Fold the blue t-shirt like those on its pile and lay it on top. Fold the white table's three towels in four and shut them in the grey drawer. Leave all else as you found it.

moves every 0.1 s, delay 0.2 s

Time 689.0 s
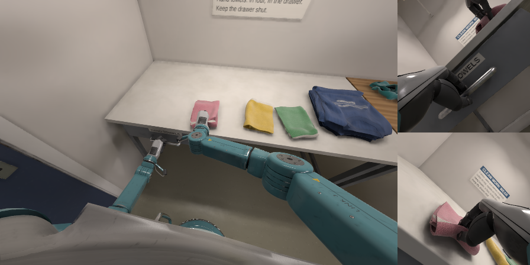C550 R506623370512581558516441579002t509532624i521547624m503551628e555578283 L450660361513564575489576437004t515464624i521445626m504446625e435609250 E512552

Li498522489
Lt504470484m500510494
hold
Lm499508495
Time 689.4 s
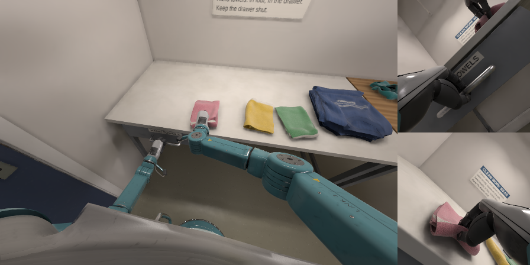C550 R506623370512581558516441579002t509532624i521547624m503551628e555578283 L450661361513565575489576436000t516457622i522448624m506452624e435609250 E512552

hold
hold
hold
hold
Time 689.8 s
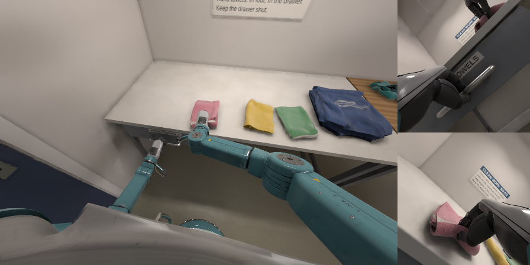C550 R506623370512581558516441579002t509532624i521547624m503551628e555578283 L450661361513565575489576436000t516458622i522448624m507452623e435609250 E512552

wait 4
L499495496
L498495492
L497495487
L497495483
L497495481
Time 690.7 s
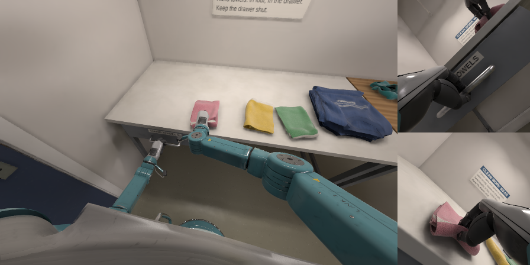C550 R506624370512581558516441579002t509532624i521547624m503551628e555578282 L449661359513565575489576436000t516457622i521448624m506452623e435609249 E512552

L497495481
L497495482
L497495482
L497495482
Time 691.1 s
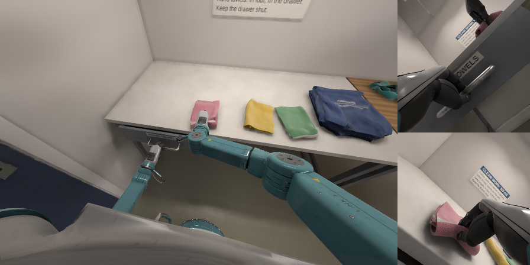C550 R506623370512581558516441579002t509532624i521547624m503551628e555578283 L448661352513565575489576436000t516457622i521448624m506452623e434609242 E512552

L497495481
L497495481
L497495481
L497495482
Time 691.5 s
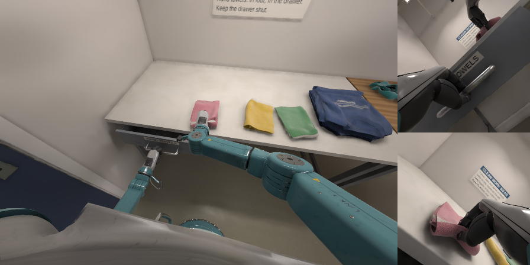C550 R506623370512581558516441579002t509532624i521547624m503551628e555578283 L447661345513565575489576436000t516457622i521448624m506452623e433609235 E512552

L497495482
L497495482
L497495482
L497495485
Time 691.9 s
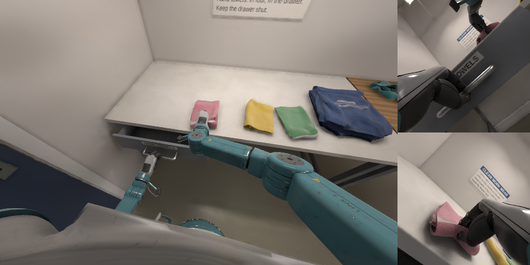C550 R506624370512581558516441579002t509532624i521547624m503551628e555578283 L446661338513565575489576436000t516457622i521448624m506452623e432607229 E512552

L498495488
hold
hold
hold
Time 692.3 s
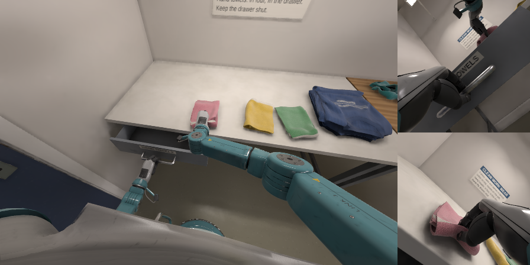C550 R506623370512581558516441579002t509532624i521547624m503551628e555578283 L445661332513565575489576436000t516457622i521448624m506452623e431606224 E512552

L500495495
L499495491
L498496485
L497496482
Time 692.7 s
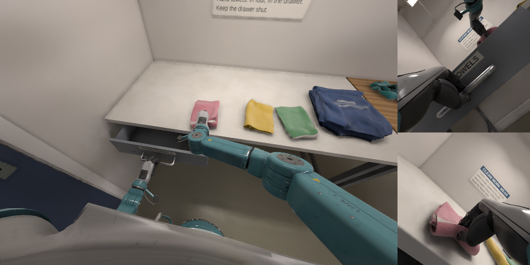C550 R506624370512581558516441579002t509532624i521547624m503552628e555578282 L444661330513565575489576436000t516458622i521449624m506452623e431606223 E512552

L497496479
L497496479
L497497479
L497497479
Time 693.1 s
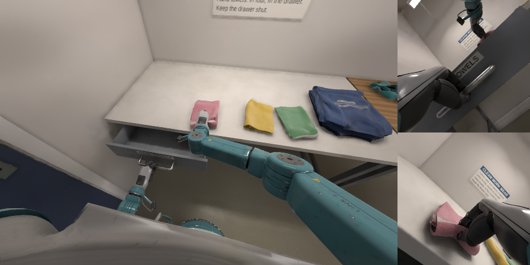C550 R506624370512581558516441579002t509532624i521547624m503552628e555578283 L443661323513565575489576436000t516457622i521449624m506452623e431604218 E512552

L497497479
L497497479t504472485i498520489
L497498479
L497498479
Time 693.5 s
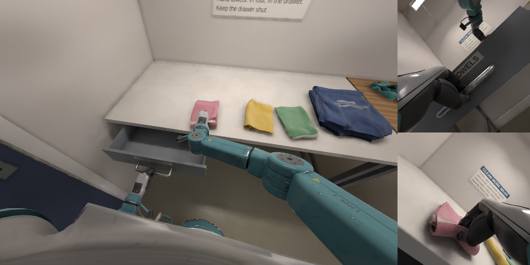C550 R506624370512581558516441579002t509532624i521547624m503552628e555578283 L442661315513565575489576436000t516457622i521449624m506452623e430602212 E512552

L497498479
L496498479
L496498479
L497499479
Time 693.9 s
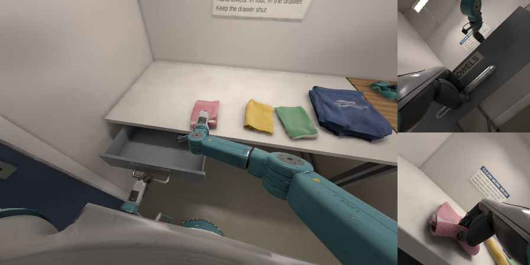C550 R506624370512581558516441579002t509532624i521547624m503552628e555578283 L440661307513565575489576436000t515457622i521449624m506452623e430599207 E512552

L497499482
L498499487
L499499492
hold
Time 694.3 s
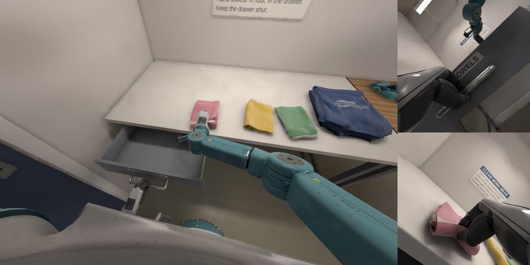C550 R506623370512581558516441579002t509532624i521547624m503552628e555578283 L439661301513565575489576436000t516457622i521449624m506452623e429596203 E512552

hold
hold
L500498496
L499498494
L499498491
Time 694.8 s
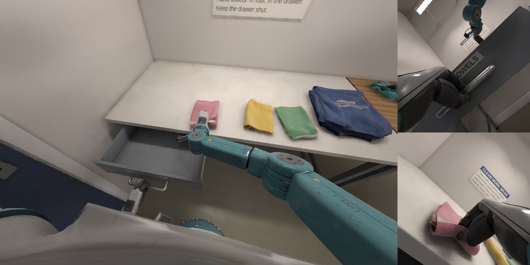C550 R506623370512581558516441579002t509532624i521547624m503552628e555578283 L439661300513564575489576436000t516457622i521449624m506452623e429596203 E512552

L499498489
L498499487
L498499487
L498498487
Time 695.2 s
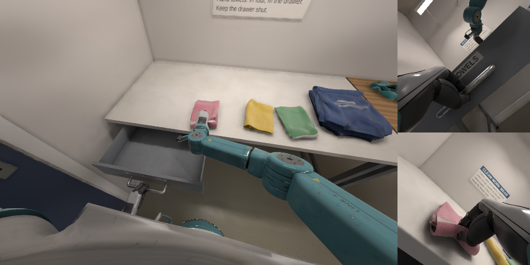C550 R506623370512581558516441579002t509532624i521547624m503552628e555578283 L439661297513565575489576436000t516457622i521449624m506452623e429595201 E512552

L498498488t503472485e504496493
L499499489
L499499491
hold
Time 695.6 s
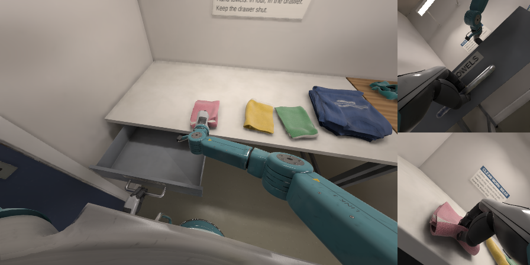C550 R506623370512581558516441579002t509532624i521547624m503552628e555578283 L438661292513565575489576436000t515457622i521449624m506452623e430593199 E512552

hold
hold
L500498496
L499498493
L499498490
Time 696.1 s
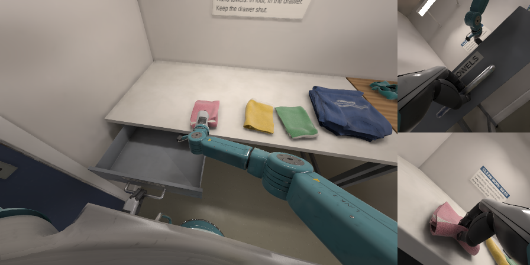C550 R506623370512581558516441579002t509532624i521547624m503552628e555578283 L437661291513564575489576436000t515457622i521449624m506452623e430593198 E512552

L499498488e495495495
L498498487e493494495
L498499487e493494495
L499498489e494495496
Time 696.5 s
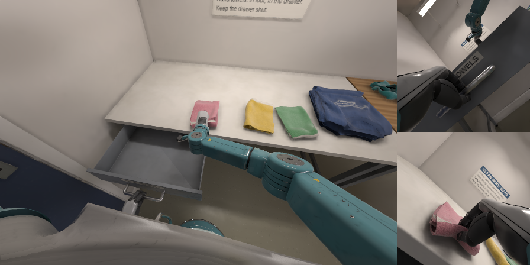C550 R506623370512581558516441579002t509532624i521547624m503552628e555578283 L437661288513565575489576436000t515457622i521449624m506452623e429591197 E512552

L499498492e494496497
hold
hold
L500498497t503473486
